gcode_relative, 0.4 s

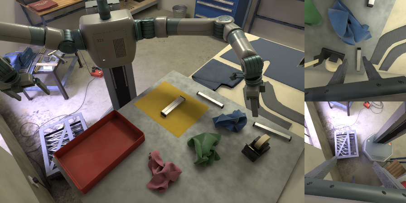R 350 -439 221, -37 0 -93, 0 100 0, 128. L 706 611 135, 26 25 -93, -76 65 -3, 52. Base. Camera 1181 0 887, -67 14 -73, 25 97 -5

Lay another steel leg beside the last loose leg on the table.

T2 G91 G1 X26.9 Y34.3 Z-3.6 A2.9 B-0.5 C-6.1 S51.6
